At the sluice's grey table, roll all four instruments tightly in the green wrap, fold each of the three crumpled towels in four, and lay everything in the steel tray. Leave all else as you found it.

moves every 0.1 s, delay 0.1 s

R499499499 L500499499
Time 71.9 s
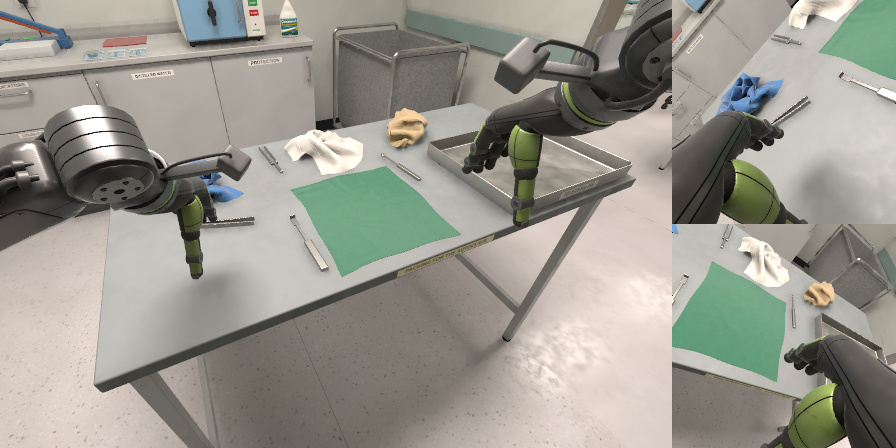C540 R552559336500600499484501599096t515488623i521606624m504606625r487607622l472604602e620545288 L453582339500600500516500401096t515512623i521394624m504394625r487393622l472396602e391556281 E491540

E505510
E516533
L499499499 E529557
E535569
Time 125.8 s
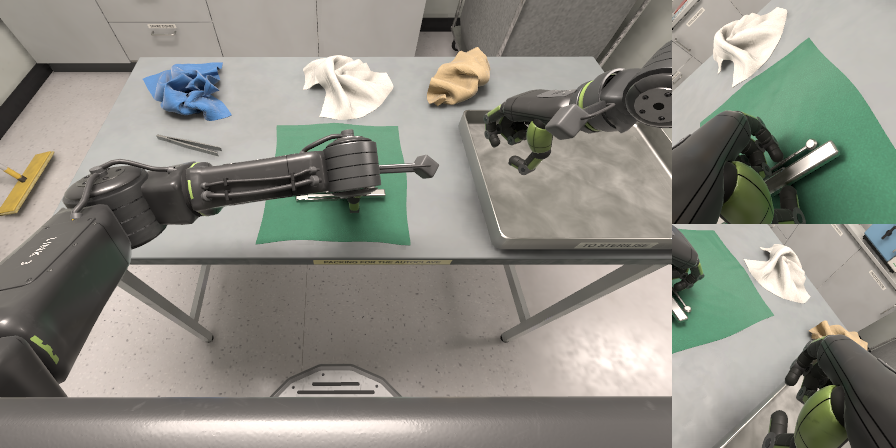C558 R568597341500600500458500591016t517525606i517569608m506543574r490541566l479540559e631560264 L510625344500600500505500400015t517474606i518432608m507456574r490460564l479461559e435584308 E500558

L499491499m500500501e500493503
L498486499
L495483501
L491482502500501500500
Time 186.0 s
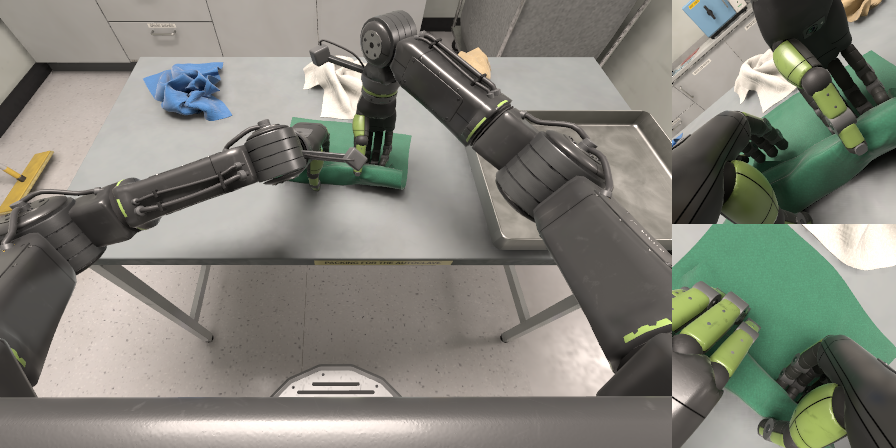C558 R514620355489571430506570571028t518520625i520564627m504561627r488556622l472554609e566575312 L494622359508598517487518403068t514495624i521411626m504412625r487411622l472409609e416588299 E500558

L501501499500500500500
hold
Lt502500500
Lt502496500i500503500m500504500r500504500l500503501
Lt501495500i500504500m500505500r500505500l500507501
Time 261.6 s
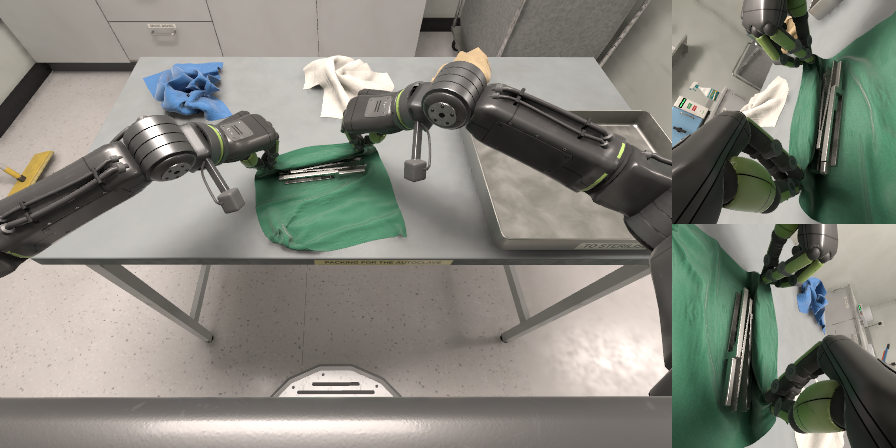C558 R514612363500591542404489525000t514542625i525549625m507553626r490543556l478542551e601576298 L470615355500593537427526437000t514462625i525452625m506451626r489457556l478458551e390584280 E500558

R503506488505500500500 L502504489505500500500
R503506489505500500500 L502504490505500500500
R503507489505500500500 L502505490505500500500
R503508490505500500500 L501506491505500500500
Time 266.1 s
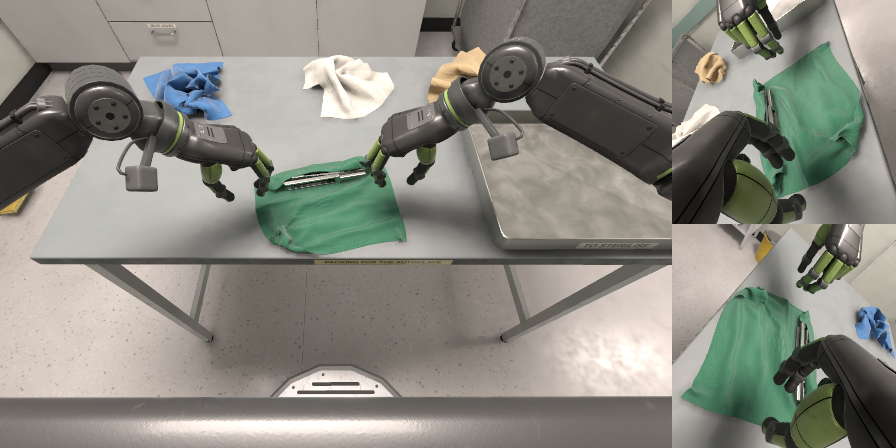C558 R528608339500600501400500504034t515522624i523572625m506571626r490540566l479539559e611568293 L464608334500600502406501465034t515478624i524429625m506428625r490460566l478461559e384571279 E500558

L500499499
hold
hold
R498499503500499500500 L502499503
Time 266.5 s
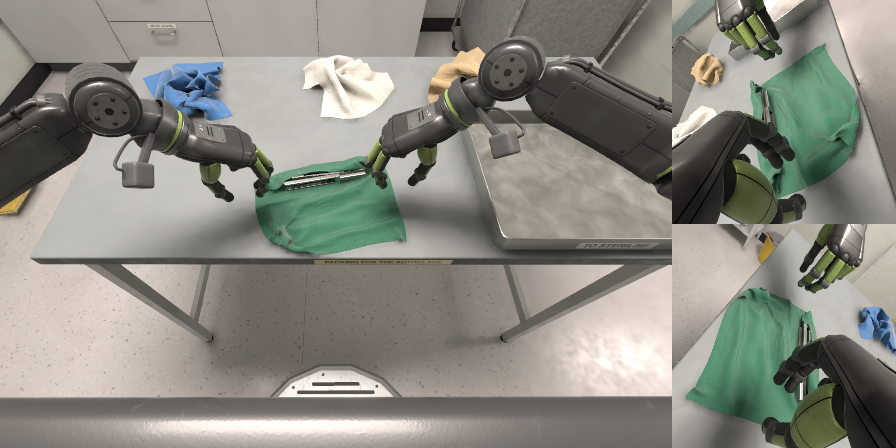C558 R529608338500600500400500504034t515522624i523572625m506571626r490540566l479539559e611567294 L464608333500600500406500466034t515478624i524429625m506428625r490460566l478461559e384571280 E500558

R495499509 L504499509500501500500
R490500517500498500500 L507500517500503500500
R487500524500498500500 L511500524500503500500
R483500531500497500500 L513501531500504501500
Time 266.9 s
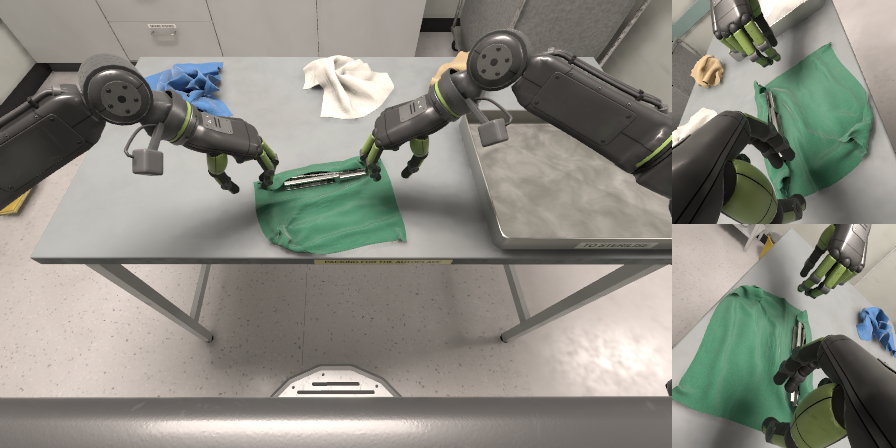C558 R525609344500600500400500501034t515522624i523572625m506571626r490540566l479539559e607568297 L466608339501600500405500468034t515478624i524429625m506428625r490460566l478461559e387572283 E500558

R482501535501497500500 L515501534501504501500
R481504535501496500500 L515503534501504500500
R481506533501496500500 L514506532501504500500
R482509528501496500500 L513509527500504500500e526500520
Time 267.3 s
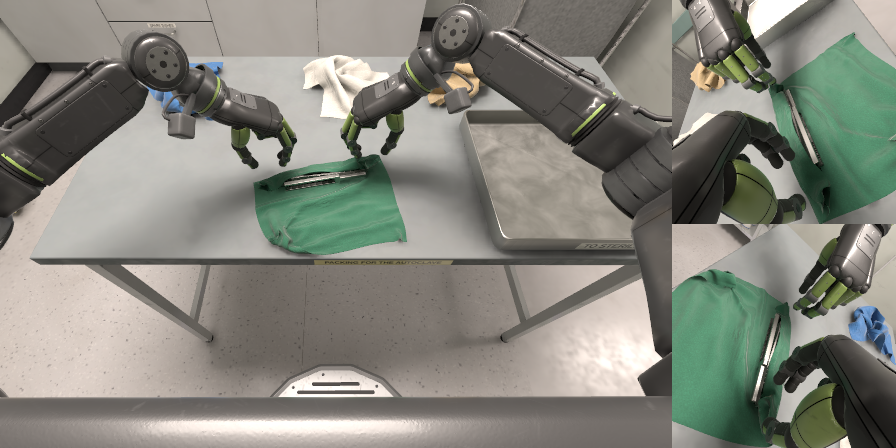C558 R517610359500600500400500496034t515522624i523572625m506571626r490540566l479539559e593568306 L472610354500600500403500474034t515478624i524429625m506428625r490460566l478461559e398574294 E500558

R486512523500497500500 L511511522501504500500
R491514515500498500500 L507513515501503500500
R495514507501499500500 L504514507
R499513502 L502512502
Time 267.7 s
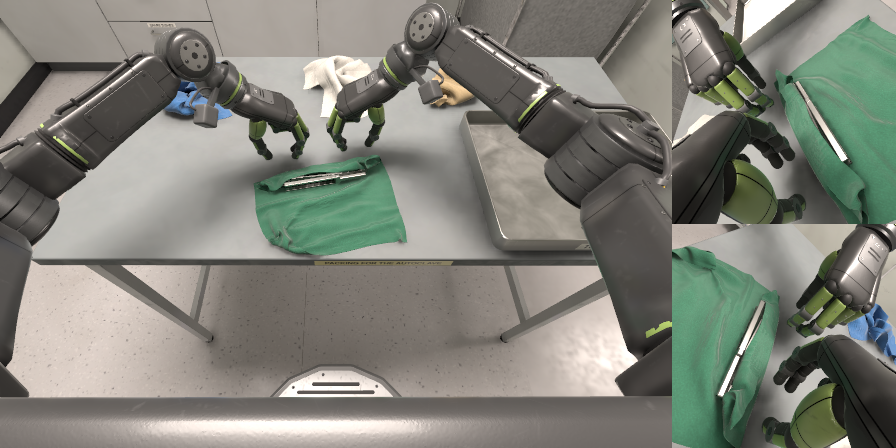C558 R512616368500600499400500492034t515522624i523572625m506571626r490540566l479539559e578569311 L476616362500600500402500479034t515478624i524429625m506428625r490460566l478461559e408575300 E500558

R500511499 L501510499
R501507499 L501507498
R501504499 L501504499
hold
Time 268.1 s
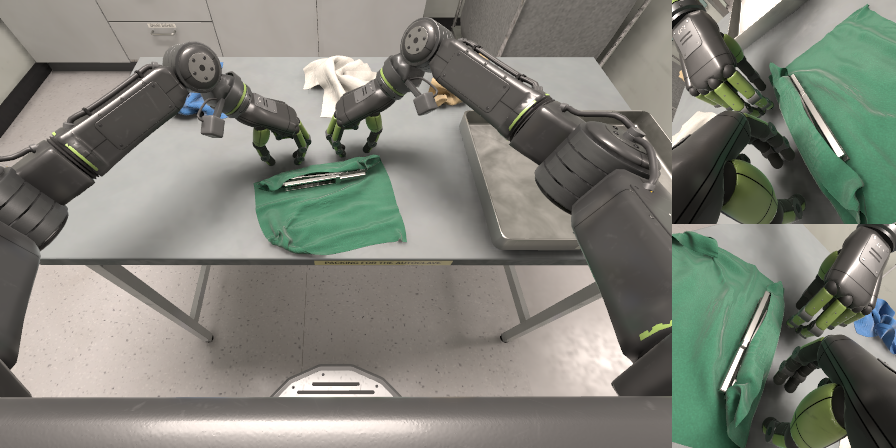C558 R512621369500600500400500492034t515522624i523572625m506571626r490540566l479539559e576571311 L477620363500600500402500479034t515478624i524429625m506428625r490460566l478461559e409578301 E500558

L500500499
hold
hold
R501499498 L501498498
R501499496 L501498496
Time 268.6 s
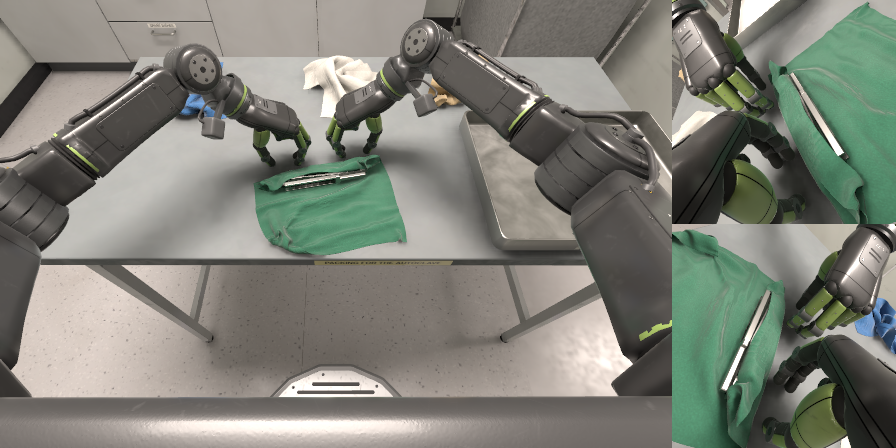C558 R512621369500600500400500492034t515522624i523572625m506571626r490540566l479539559e576572311 L477621363500600500402500479034t515478624i524429625m506428625r490460566l478461559e409578300 E500558

R501499494 L501498494
R502498492e507498499 L502498492
R502497491 L502498491
R502496491 L502497491
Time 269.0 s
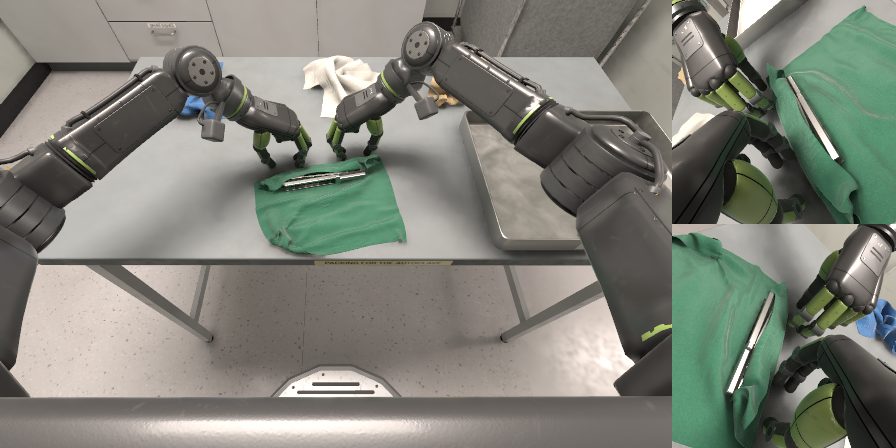C558 R512621367500600500400500492034t515522624i523572625m506571626r490540566l479539559e579571311 L477620361500600500402500479034t515478624i524429625m506428625r490460566l478461559e408578300 E500558

R502496491 L502496491
R502496491 L502495491
R502496491 L502496491
R502496491 L502496491
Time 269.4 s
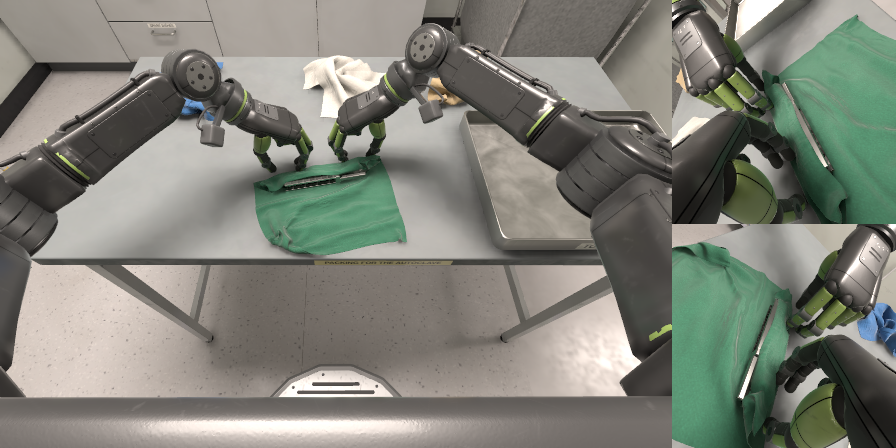C558 R513620363500600500400500492034t515522624i523572625m506571626r490540566l479539559e583571309 L478619357500600500402500479034t515478624i524429625m506428625r490460566l478461559e406578298 E500558

R502497491 L502496491
R502498490 L502497491
R502498490 L502498491
R502498490 L502498490
